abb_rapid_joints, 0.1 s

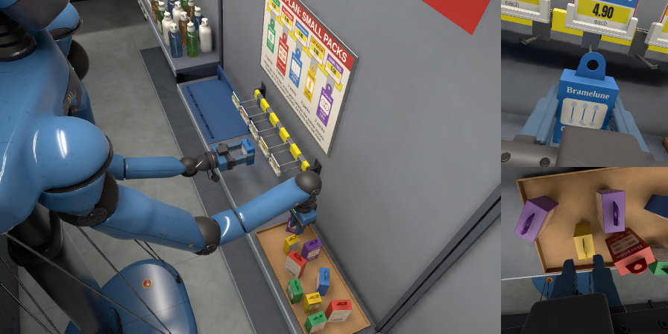R joints -6 29 74 0 -104 1, 602 -164 939, 0 0 -100, 9 -100 0, 22. L joints -7 -11 89 32 14 -30, 570 188 955, 100 1 0, 1 -100 1, 56. Torso joints 760. Base. Camera 177 -697 1988, 28 59 -76, 93 -38 4
T_ROB_R: MoveAbsJ [-5.6,29.0,74.4,0.1,-103.7,0.6], vmax, fine, tool0;
T_ROB_R: g_MoveTo 21.8;
T_ROB_L: MoveAbsJ [-6.7,-11.0,88.5,31.6,14.5,-30.4], vmax, fine, tool0;
T_ROB_L: g_MoveTo 56.5;
Set_torso [759.8];
Set_base [0.0,0.0,0.0];

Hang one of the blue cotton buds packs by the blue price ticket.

T_ROB_R: MoveAbsJ [-5.6,28.8,74.0,0.1,-103.0,0.6], vmax, fine, tool0;
T_ROB_L: MoveAbsJ [-6.4,-9.9,87.7,31.2,14.1,-30.1], vmax, fine, tool0;
T_ROB_L: g_MoveTo 52.3;
Set_base [0.0,-0.1,0.0];
